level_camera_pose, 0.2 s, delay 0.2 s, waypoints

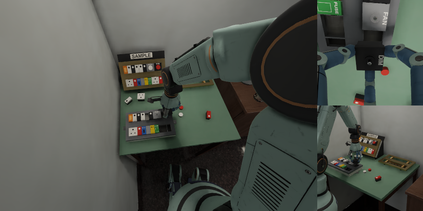R 50 573 302, -2 100 -2, 33 3 94, 43, tips 0 -32 146, 26 16 146, -22 12 145. Base. Camera 666, 0 87 50, 100 0 0
R512643326498600498533503594043t500500500i500500500m500500500 B500500500

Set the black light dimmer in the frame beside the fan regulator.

R510646327497600499538502592028t500515495i483486492m518490491
